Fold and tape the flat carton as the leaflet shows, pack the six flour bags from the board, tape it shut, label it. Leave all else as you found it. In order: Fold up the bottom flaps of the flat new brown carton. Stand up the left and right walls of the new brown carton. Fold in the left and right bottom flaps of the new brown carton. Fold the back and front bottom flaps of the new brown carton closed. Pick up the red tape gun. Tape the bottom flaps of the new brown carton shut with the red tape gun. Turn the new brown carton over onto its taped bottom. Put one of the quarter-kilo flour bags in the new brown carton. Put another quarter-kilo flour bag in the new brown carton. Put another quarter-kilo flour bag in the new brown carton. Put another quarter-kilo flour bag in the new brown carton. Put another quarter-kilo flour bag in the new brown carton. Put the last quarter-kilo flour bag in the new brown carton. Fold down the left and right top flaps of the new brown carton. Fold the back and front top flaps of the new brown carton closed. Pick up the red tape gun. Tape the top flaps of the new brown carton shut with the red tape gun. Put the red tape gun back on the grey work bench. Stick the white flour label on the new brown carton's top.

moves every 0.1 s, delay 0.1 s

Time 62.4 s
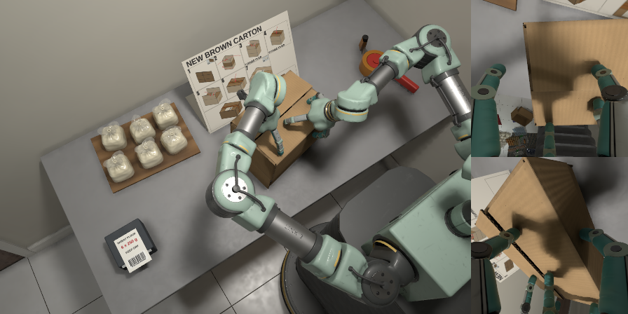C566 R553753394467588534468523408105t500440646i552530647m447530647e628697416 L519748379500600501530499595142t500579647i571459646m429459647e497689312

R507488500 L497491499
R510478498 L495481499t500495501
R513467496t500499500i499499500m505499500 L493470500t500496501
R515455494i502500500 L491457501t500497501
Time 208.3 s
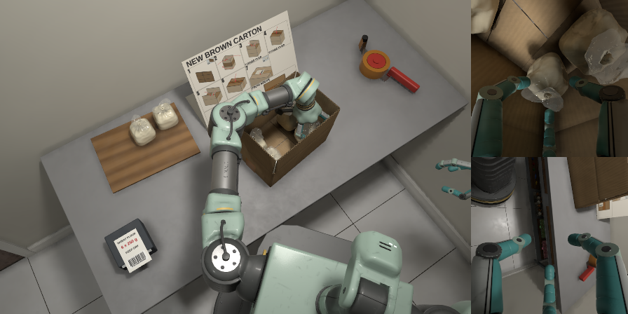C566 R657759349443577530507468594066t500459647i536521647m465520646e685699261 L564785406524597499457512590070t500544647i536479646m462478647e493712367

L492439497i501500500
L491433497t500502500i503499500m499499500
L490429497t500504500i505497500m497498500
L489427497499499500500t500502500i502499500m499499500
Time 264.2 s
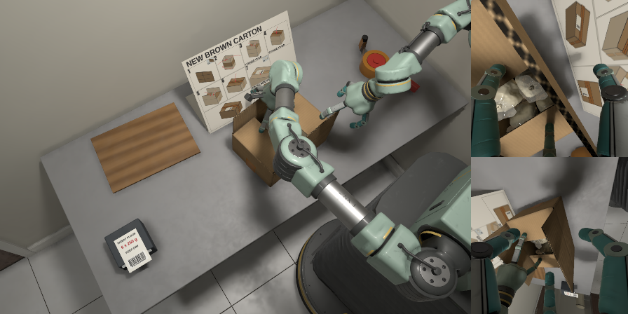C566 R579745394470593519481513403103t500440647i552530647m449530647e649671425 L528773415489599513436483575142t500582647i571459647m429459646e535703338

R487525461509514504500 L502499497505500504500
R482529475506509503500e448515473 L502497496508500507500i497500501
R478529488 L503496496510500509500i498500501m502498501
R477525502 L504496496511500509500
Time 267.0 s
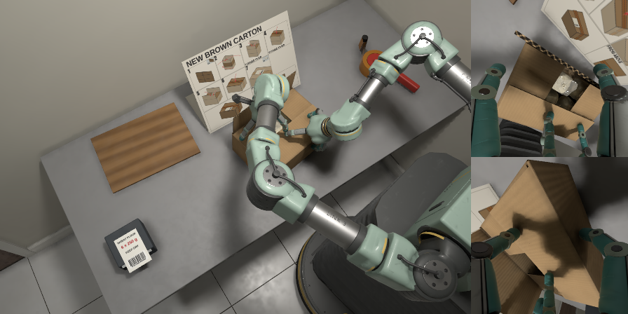C566 R557777395469588536463523410104t500440647i552530646m447530647e622692416 L520760396496599515482484597142t500583647i571459647m429459646e519692317

L495498481495526498500
Ri499500500 L497502482495526499500t500498500
L499506481495525499500t500497501
Rm503500500 L503511481495522500500t500495501
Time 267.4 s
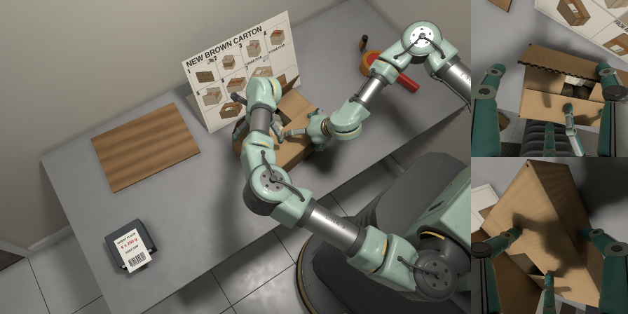C566 R557777395469588536463523410105t500440647i552530646m447530646e622692416 L517760390501599511510489599142t500585645i571459647m429459646e517690314

Rm504500501 L507516481495518501500t500493503
L510522481495513502500t500491503
L512526483495509502500t500490504
L511528485495505502500t500489504
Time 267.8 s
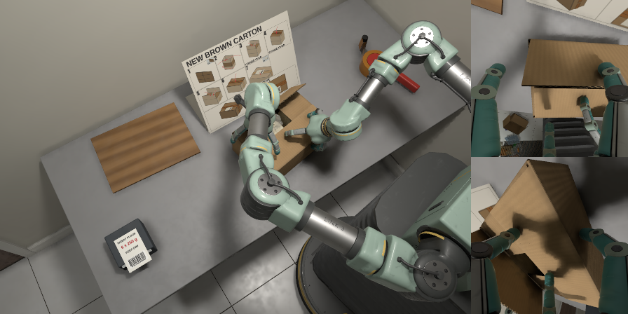C566 R557777395469588536463523410104t500440647i552530646m447530647e622692416 L518763385502600507529493595142t500587644i571459647m429459646e516690311

L510527488494502501500t500488505
L507522491
Rm505499500 L504517494495500501500t500489504
L503512496t500489504
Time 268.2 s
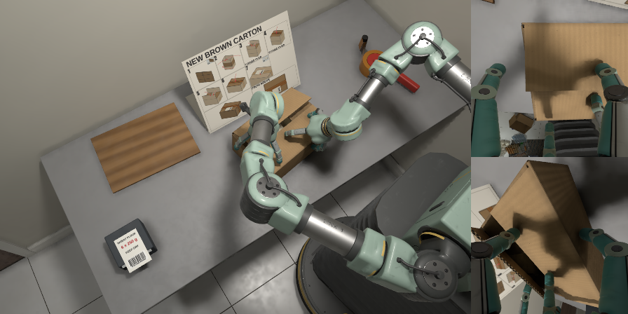C566 R557777395469588536462523410105t500440647i552530646m447530647e622692416 L521770381501600503534496594142t500584646i571459647m429459646e515694311

hold
Rm505499500
hold
Rm506499501
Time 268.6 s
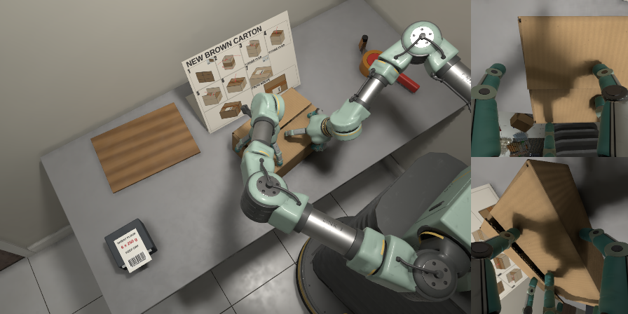C566 R557777395469588536462523410104t500440647i552530646m447530646e622692416 L521772381501600502534498594142t500581647i571459647m429459646e515695312

hold
R502500500 L500501498
R504497500i498500501 L499498498
R506492499 L498494498t500493502
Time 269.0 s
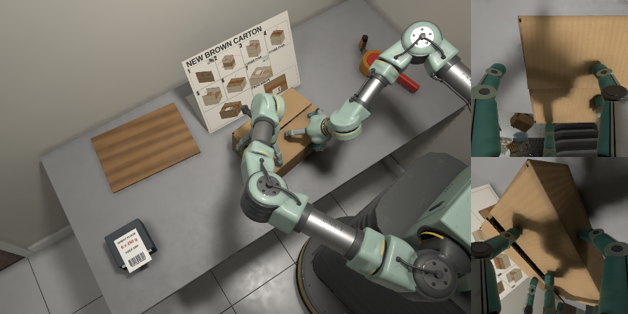C566 R557777395469588536462523410104t500440647i552530646m448530647e622692416 L521772381501600502534498594142t500581647i571459647m429459646e515695312

R509483498 L495485498t500494502
R512473496i499500500 L493476499t500495502
R514461495i501500500 L492463500t500496501
R516450493t500495500i505502499m501501500 L491453502t500498501
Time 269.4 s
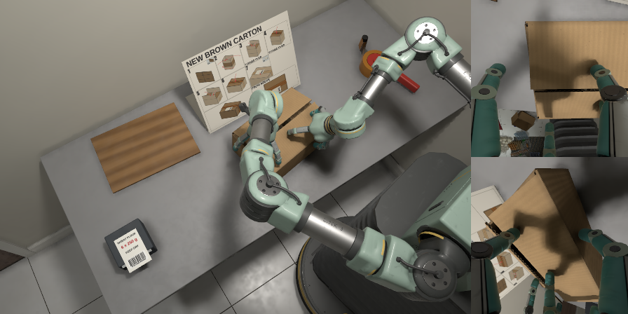C566 R559772394469588536463523410103t500440647i551530647m450530647e623689416 L519768381501600501534499594142t500578648i571459647m429459646e515692311

R520446491500498498500t500489500i510505499m492504500e515457500 L493447503t500499500
R526447488501495497500t500497500i503502500m495502500e518457501 L494447504t500501500
R537455487501491495500t500492500i508504500m488505500e523460502 L497455504500500501500t500503499
R547466486501487493500t500494500i506503500m491504499 L498466503t500504498
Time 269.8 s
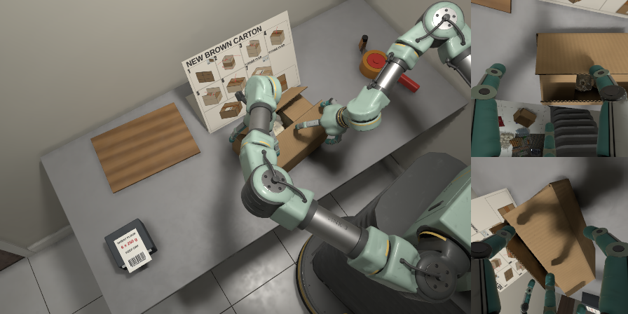C566 R565756392470589535465524409115t500433647i557533647m446533647e627677416 L517753382501600500534500594142t500577648i571459647m429459646e517684311

R557479487501483490500 L500479502t500504498
R564489489502480488500 L500489501
R567495497502477487500
R567498507502476487500m499500500
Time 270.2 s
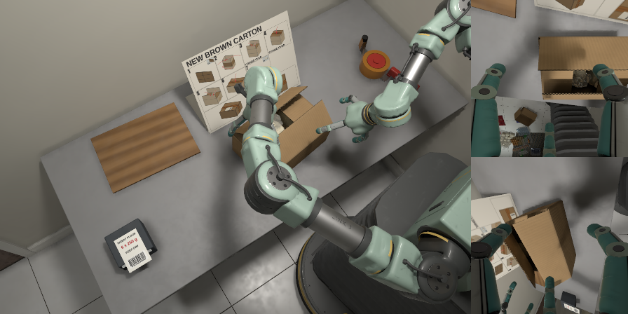C566 R582750388473591532485528405130t500427647i563536647m437537646e636668418 L516746382500600500534500594142t500582646i571459647m429459646e518679312

R562498521501475487500e564490520
R558498534501475488500e575492520
R554499545500475488500e584495517
R551499551500475489500
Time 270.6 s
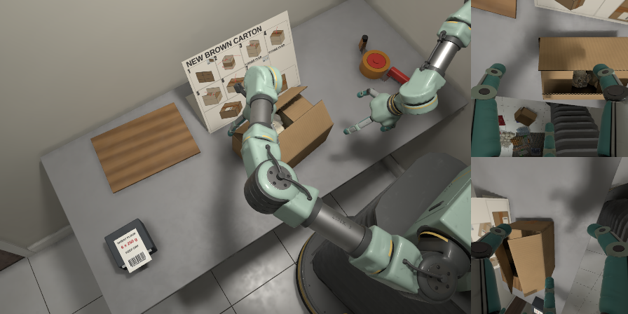C566 R601749394477594527514530406131t500427647i563536647m436537646e654664424 L516746382500600500534500594142t500582646i571459647m429459646e518679312

R549499555500475489500e589509510
R547498557500474490500e588522507
R547499558500474490500e584531504
R547499558500474490500e576536500
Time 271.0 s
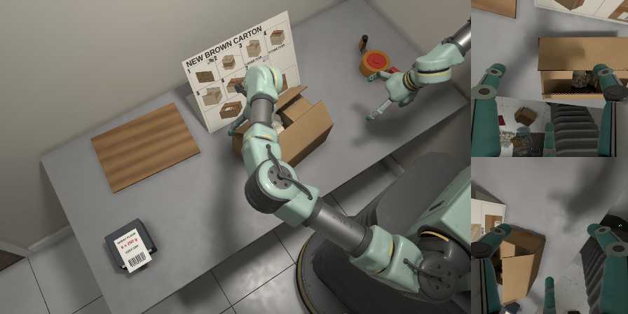C566 R616749411482596521542527413131t500427647i563536647m436537646e682666428 L516746383500600500534500594142t500582646i571459647m429459646e518679312

R546500559499474490500e567538497
R545501560499473490500e554534494
R540504561499473491500e540530494
R535509562499472491500
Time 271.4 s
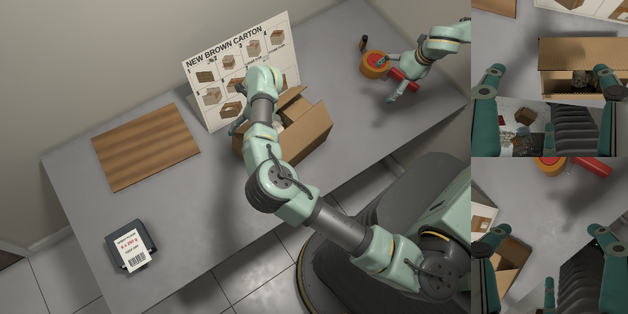C566 R630750430486598515566520428131t500427647i563536647m436537646e705677427 L516746383500600500534500594142t500582646i571459647m429459646e518679312

R526514563498472492500
R518519565498472492500
R510524566498473493500e477512511
R504528566498473493500e467513514
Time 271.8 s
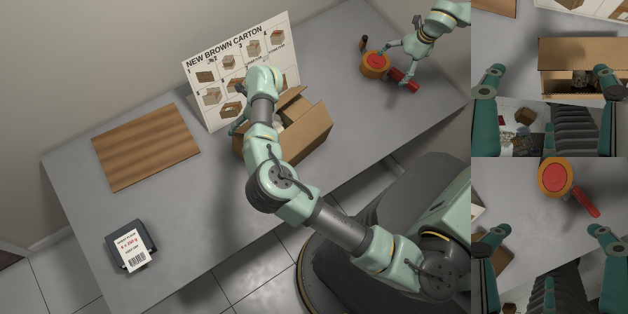C566 R639755449492599508586512449131t500427647i563536647m436537646e711683426 L516746383500600500534500594142t500582646i571459647m429459646e518679312

R500530566497473494500
R499531565497474494500
R498528560497476495500
R498524553498478496500
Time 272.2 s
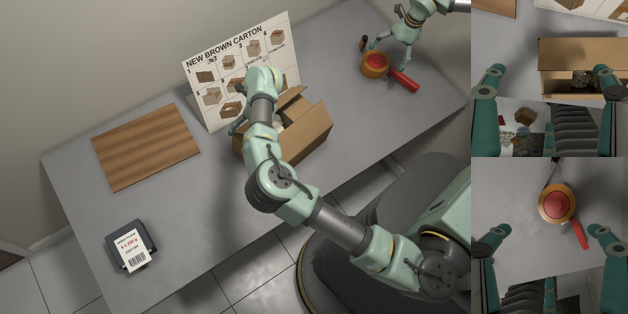C566 R639764470497600502597504475131t500427647i563536647m436537646e701686430 L516746383500600500534500594142t500582646i571459647m429459646e518679312

R498518541499483497500
R499513529500487498500
R500507516
hold
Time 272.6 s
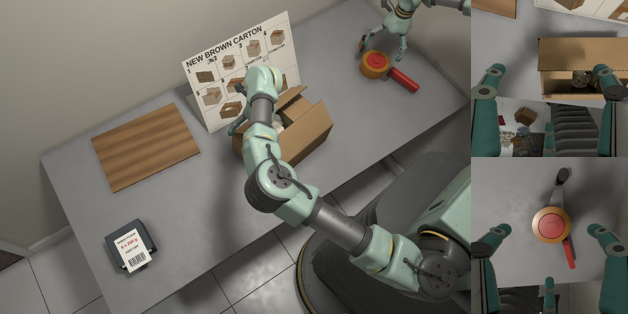C566 R639771483500600500600500493131t500427647i563536647m436537646e687691433 L516746383500600500534500594142t500582646i571459647m429459646e518679312

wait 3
R500498498500500500500
hold
R500498498
hold
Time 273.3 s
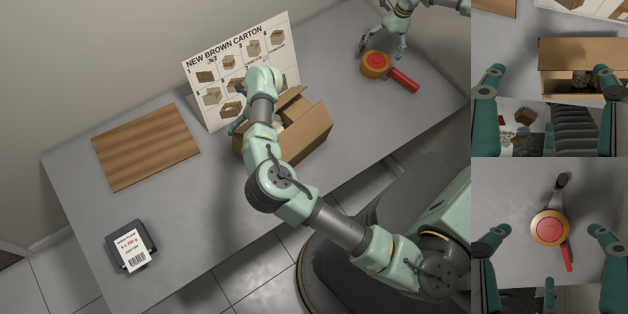C566 R639771484500600500600500495131t500427647i563536647m436537646e685692434 L516746383500600500534500594142t500582646i571459647m429459646e518679312

hold
L500499497
R500498497
hold
hold
R500498498
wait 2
R500504498
R500512498
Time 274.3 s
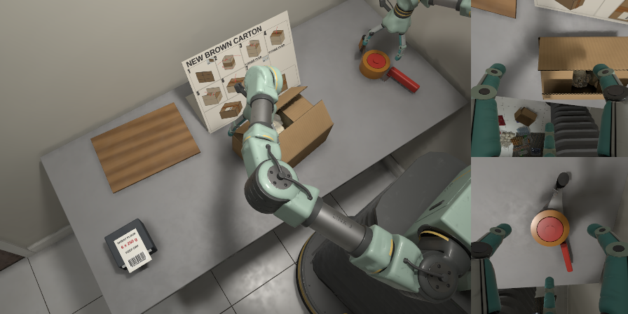C566 R639771484500600500600500495131t500427647i563536647m436537646e685692434 L516746382500600500534500594142t500582646i571459647m429459646e518679311

R500525498500499500500
R501537498
R501547498
R501553498500499500500
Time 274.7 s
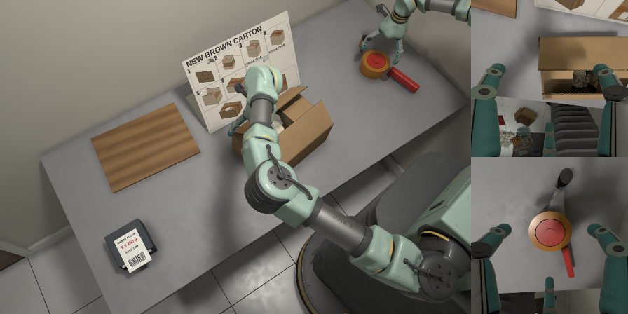C566 R639780484500600500600500495131t500427647i563536647m436537646e684696434 L516746382500600500534500594142t500582646i571459647m429459646e518679311

R501552498
R501547497
R501538498
R500530497
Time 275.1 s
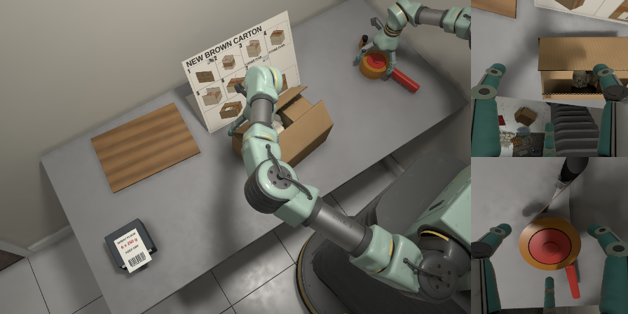C566 R639796484500600499600500496131t500427647i563536647m436537646e680706434 L516746383500600500534500594142t500582646i571459647m429459646e518679311

R500521498
R500514498
R500507498
R500503498
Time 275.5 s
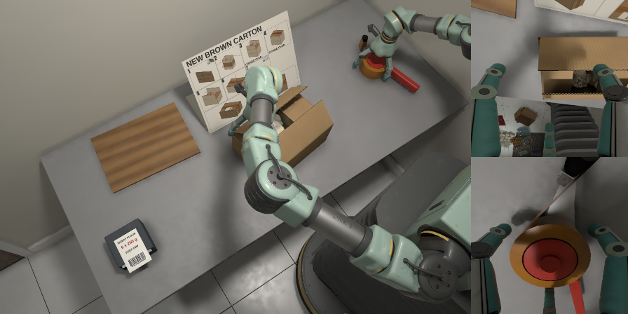C566 R639803484500600500600500496131t500427647i563536647m436537646e678711434 L516746382500600500534500594142t500582646i571459647m429459646e518679311

hold
Rt500504500i497498500m504498500
Rt500512500i490494500m511494500
Ri490494500m511494500
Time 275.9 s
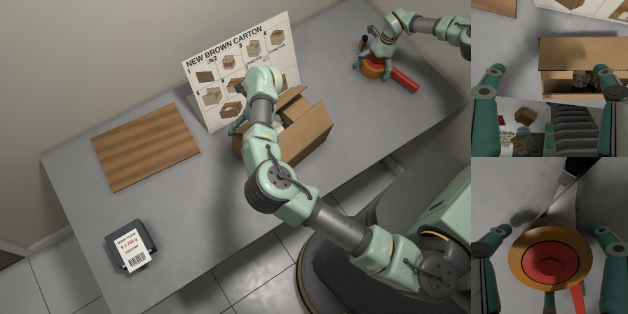C566 R639804484500600500600500496126t500429647i561535647m439536646e677712434 L516746382500600500534500594142t500582646i571459647m429459646e518679311

Rt500508500i490494500m511494500
Rt500505500i490494500m511494500
Rt500504500i496498500m500499500
Rt500506500i501501500
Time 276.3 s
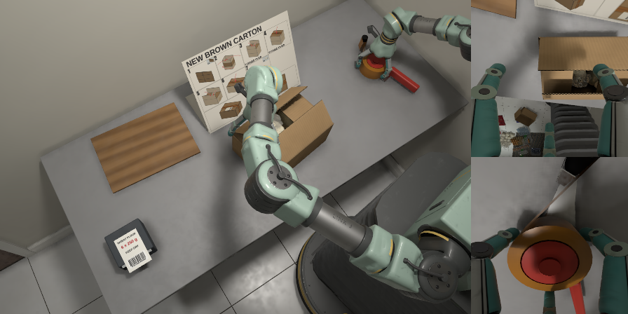C566 R639804484500600500600500496103t500440647i552529647m449529646e677712434 L516746382500600500534500594142t500582646i571459647m429459646e518679311

Rt500501500i491496500m509495500
Rt500512500i475486498m527485497
Rt500525498i460478491m540477491
Rt500529497i458478490m543477489
R500495498m542478489
R500492498
R500485497
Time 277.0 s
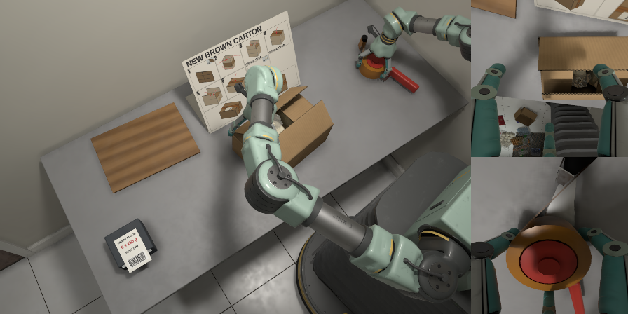C566 R639804484500600500600500496099t500441647i551527647m450527646e677712434 L516746382500600500534500594142t500582646i571459647m429459646e518679311

R500476498
R500465497
R500455498
R501451497
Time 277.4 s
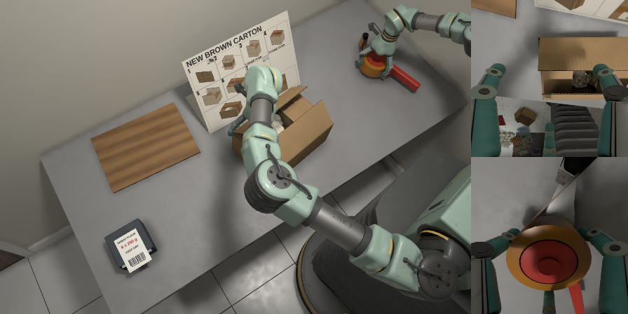C566 R639799484500600500600500496099t500441647i551527647m450527646e679709434 L516746383500600500534500594142t500582646i571459647m429459646e518679311

R500452498
R501460498
R500469498
R500480497
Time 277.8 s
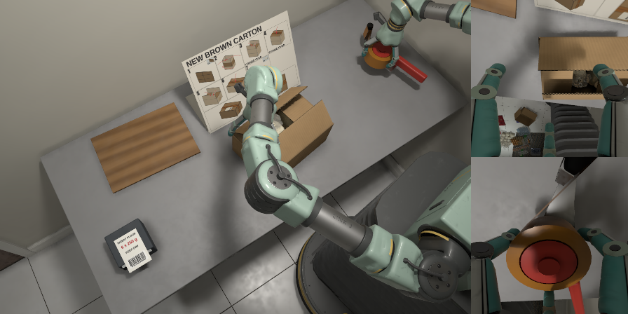C566 R639786484500600500600500496099t500441647i551527647m450527646e683700434 L516746382500600500534500594142t500582646i571459647m429459646e518679311

hold
hold
hold
Ri458480490m542479489
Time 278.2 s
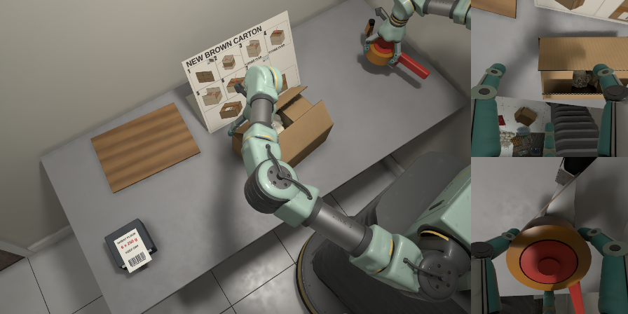C566 R639782484500600500600500496099t500441647i551527647m450527646e684698434 L516746383500600500534500594142t500582646i571459647m429459646e518679311

hold
L501498498t500495500i496502500m504502500
L505497502501499498500t500490501i492504501m508504501
L510496508502497495500t500495501i495503502m505503502
L520493517505494491500t500499500i499500500m501501500
L530491527507491487500t500499499i498501499m502501499
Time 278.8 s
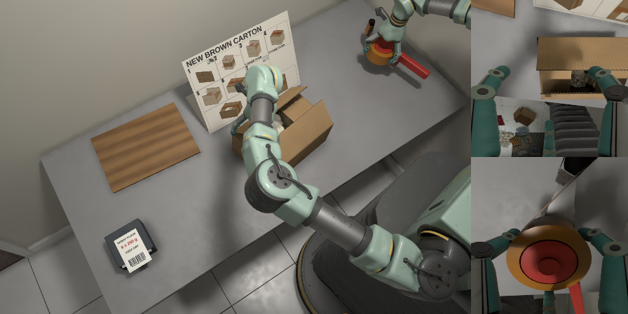C566 R639781484500600500600500496099t500441647i551527647m450528646e684698434 L517746383502600501533499594133t500574647i565463648m435462647e518679312

L540488536509487483500i499501499m501501499
L547486543510485479500t500497500i498501499m502501499
L552484547510484476500t500500501i499500500m501501500
L553484548510484475500t500496501i494503501m506504501
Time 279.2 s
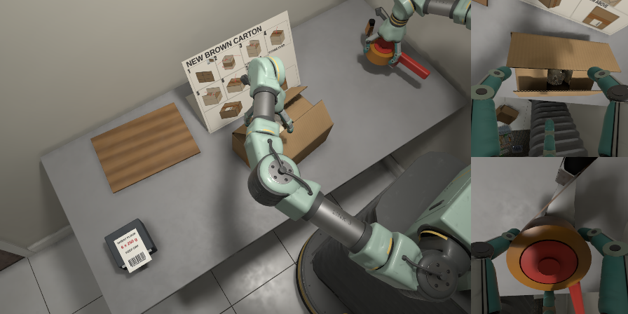C566 R639782484500600500600500496099t500441647i551527647m450528646e684698434 L528743394517598510521487597130t500573646i564463647m437464647e520682317

R500496498 L551484546509486476500t500499500i499501500m502501500
L545486541508487478500t500496500i495503501m506503501
L535489531506490483500t500501500i499500500m501500500
L526492522504493487500t500496501i494503501m505503501
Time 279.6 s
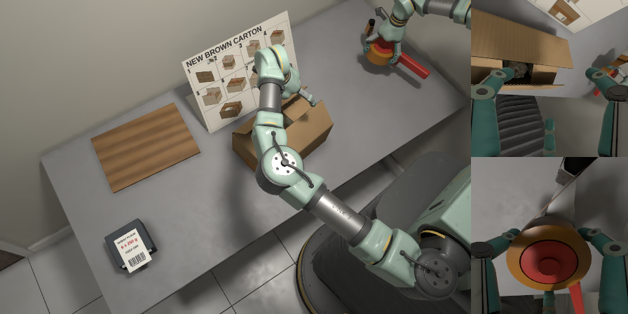C566 R639781484500600500600500496099t500441647i551527647m450528646e684698434 L545738409538590523500476597123t500570647i560465647m441466647e524688324

Ri457481490 L516494512t500501499i502499499m496498499
L508496505501498496500t500501499
L503497500501499498500
hold
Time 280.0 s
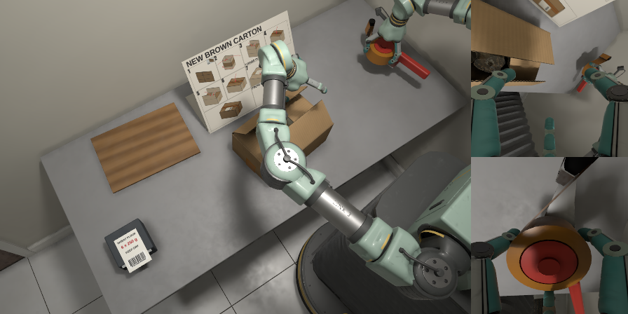C566 R639781484500600500600500496099t500442647i550528647m450528646e684698434 L551736416546584528492473596122t500570647i559466647m440466647e526691328

hold
hold
B500504504
B499516516
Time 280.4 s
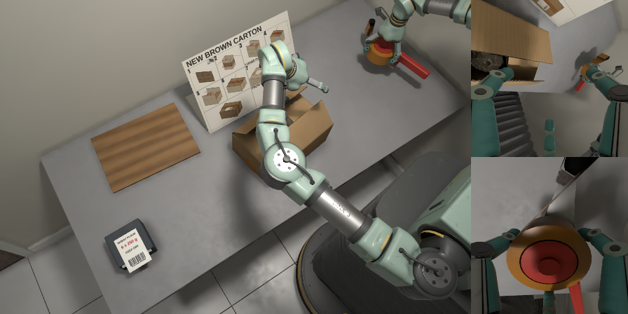C566 R639781484500600500600500496099t500442647i550528647m450528646e684698434 L551736416547584528491473596125t500571647i561465647m439465647e526692328

L499499496 B497533531
R495493493501499499500 B495545542
B495550546
B495546543
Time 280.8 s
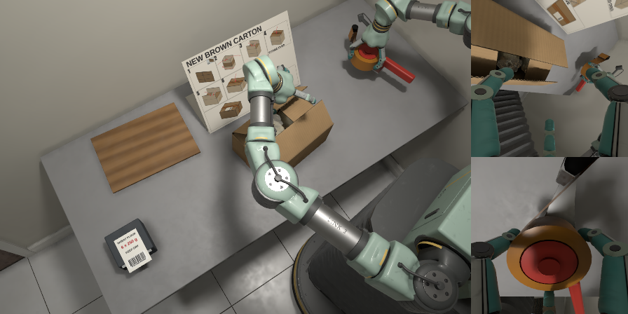C566 R618782476500600499600500504099t500442647i550528647m450528646e666697428 L537736401544584531484473595125t500571647i561465647m439465647e516692309

B497534532
Rm543479489 B498517516
hold
hold
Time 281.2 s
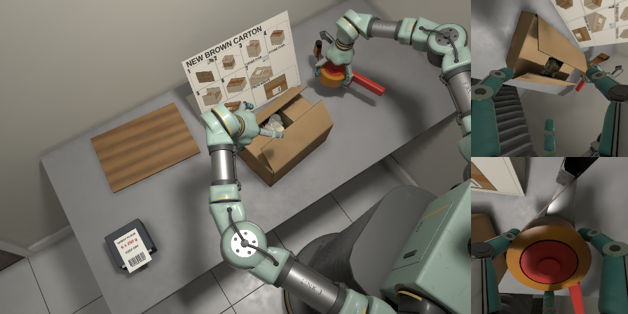C566 R589780458501600501599499514099t500442647i550528647m450528646e644698419 L514736375542583537474472592125t500571647i561465647m439465647e507692287

hold
hold
hold
hold
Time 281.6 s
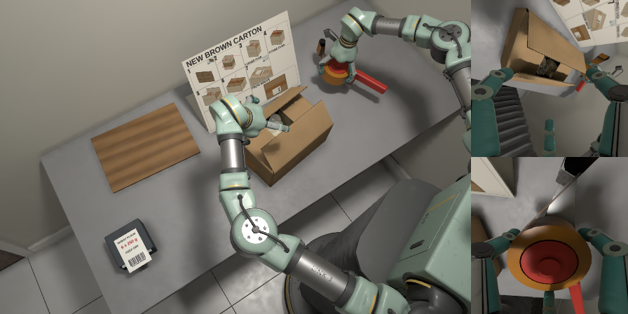C566 R593782462500600500599500514099t500442647i550528647m450528646e645698419 L519736380541584535475473593125t500571647i561465647m439465647e507692288

hold
hold
hold
hold
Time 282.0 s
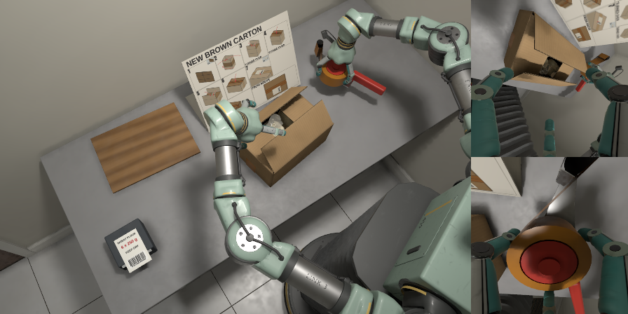C566 R591781460500600500599500514099t500442647i550528647m450528646e645698419 L517736378541584536475473593125t500571647i561465647m439465647e507692287

hold
hold
hold
R502495496500502503500
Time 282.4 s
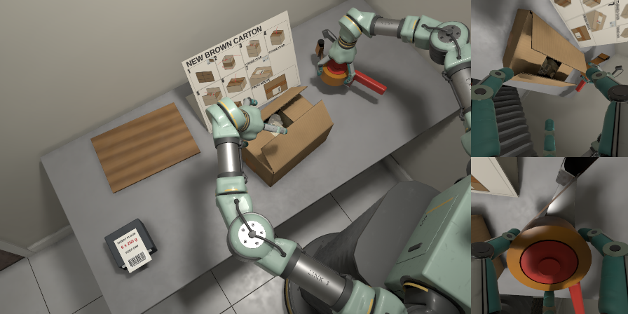C566 R592781461500600500599500514099t500442647i550528647m450528646e645698419 L517736379541584536475473593125t500571647i561465647m439465647e507692287

R504494495499504506500m543480489
R507490491498508512500 L502500499
R509486487498511518500 L502501498
R512481482497516524500 L501502497
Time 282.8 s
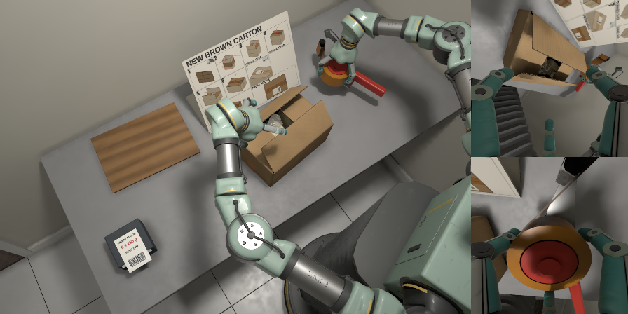C566 R592781460495600499599505511099t500442647i551528647m450528646e649698419 L517736379541584536475473593125t500571647i561465647m439465647e507692288

R513478479496519528500
R514476477494522530500 L500502497
R514477476492524530500 L500502497
R514477476490525530500 L500503498
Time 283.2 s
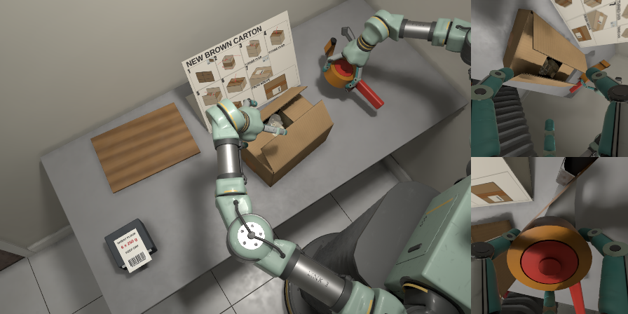C566 R595776455469595500595531492099t500442647i551528647m450529646e671699418 L517737378541584536475473593125t500571647i561465647m439465647e507692287

R514477477489526529500 L500503498
R514477476488526528500i456481489 L500503498
R514477476486526526500 L501502498
R514477475485526525500 L501502497
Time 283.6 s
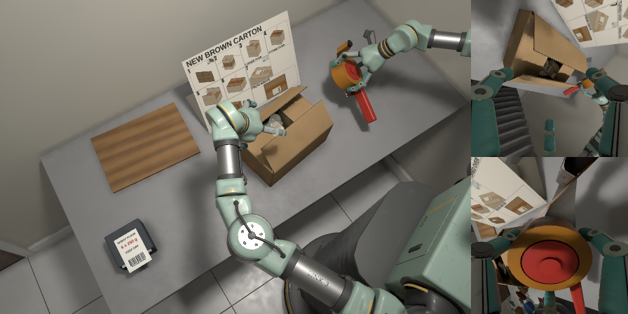C566 R598769448441581503575556464099t500443647i551528647m451529646e692702411 L517738379541584536475473593125t500571647i561465647m439465647e507693287

R513477476483526525500 L501502497
R513477475482526524500 L500503497
R513477476480526524500 L500503498
R512478475479525523500 L500503498
